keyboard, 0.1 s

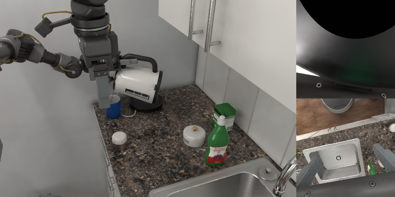R -106 281 481, 0 100 0, -33 0 94, 110. L -58 477 1055, 99 -11 -10, 10 0 99, 24. Camera 785, 0 54 84, 100 1 0

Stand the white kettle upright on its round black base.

L> r1 x23
